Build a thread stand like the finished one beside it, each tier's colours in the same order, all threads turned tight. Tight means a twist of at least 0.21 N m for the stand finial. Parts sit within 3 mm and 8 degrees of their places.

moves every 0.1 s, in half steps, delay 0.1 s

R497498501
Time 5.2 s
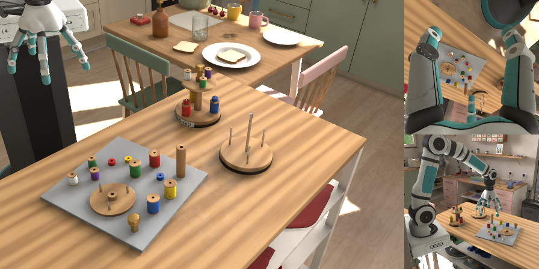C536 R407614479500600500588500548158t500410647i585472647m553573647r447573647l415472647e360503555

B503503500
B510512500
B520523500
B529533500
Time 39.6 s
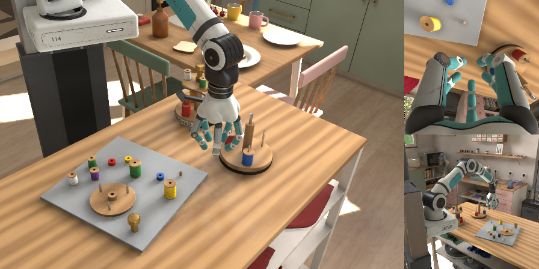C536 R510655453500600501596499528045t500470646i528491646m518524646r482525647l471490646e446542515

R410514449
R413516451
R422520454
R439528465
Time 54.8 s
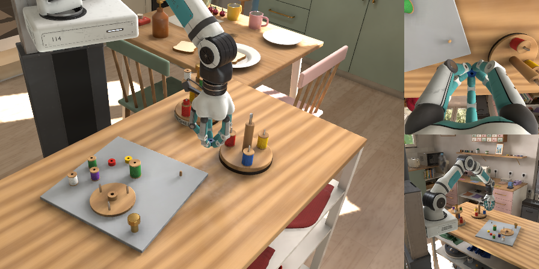C536 R512657462500600500599500486016t500485646i514496647m510513646r490513646l485495646e445538518

R583486521500466500500
R577490520501470498500
R568496519499474497500
R553508517499482497500
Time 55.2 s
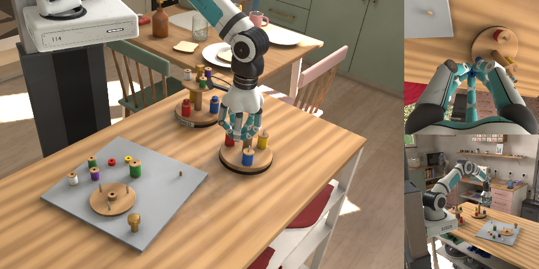C536 R530654467499600500599500510016t500485646i514496647m510513646r490513646l485495646e454547521

R538520512500490500500
R518526504500496500500i485503491r510490493l515503492
R505524503
R497512501499500497500
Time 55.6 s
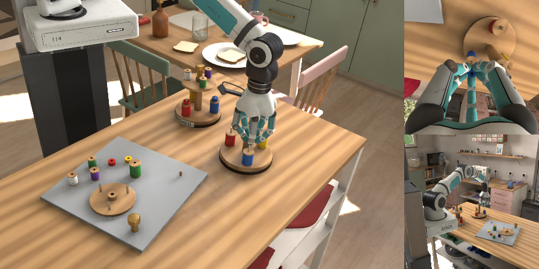C536 R537659469499600500598501517016t500485646i514495647m510513646r490513646l485495646e459555521

hold
hold
R497498501
Ri485504491m490489491r509489492l515504491
R494502501
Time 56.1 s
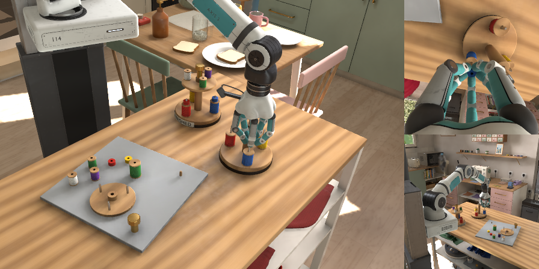C536 R537661469500600500598500518016t500485646i514495646m510513646r490514646l485495647e459556521

R494506501
R494512501
R497514501
R497512501
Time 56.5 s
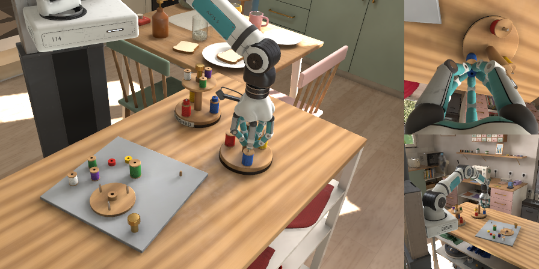C536 R537663469500600500598500517016t500485646i514495646m509513646r490513646l485495646e459556521

R497508501
hold
hold
R496498502
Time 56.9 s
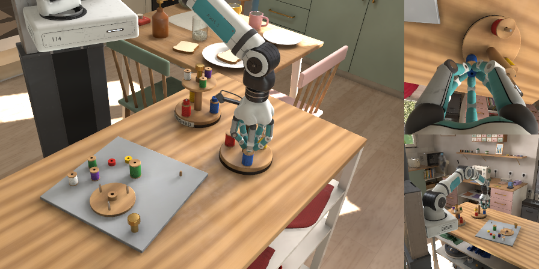C536 R537665469500600500598500517016t500485646i514495646m509513646r490513646l485495646e460558520

hold
R497498501
R497504501
R497510501
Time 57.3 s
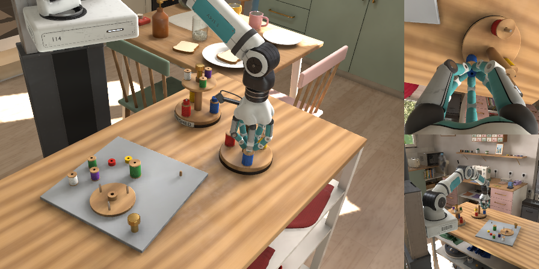C536 R537665469500600500598500517016t500485646i514495646m509513646r490513646l485495646e460558520

R497512501
R497508501
hold
hold
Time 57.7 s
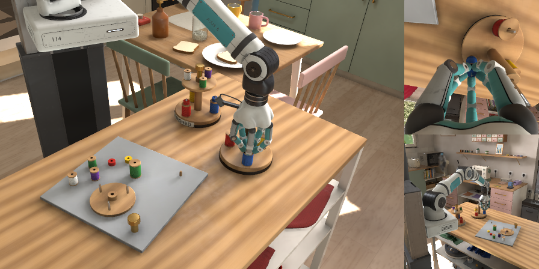C536 R536668469500600500598500517016t500485646i514495646m509513646r490513646l485495646e460559520

Rm490490492l515503491
hold
R497498501
R497502501
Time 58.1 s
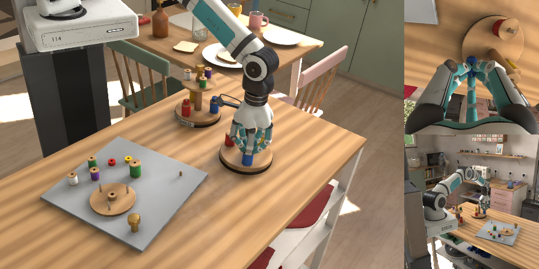C536 R536668469500600500598500517016t500485646i514496646m509513646r490513646l485495646e460559520

R499506502
hold
hold
hold
hold
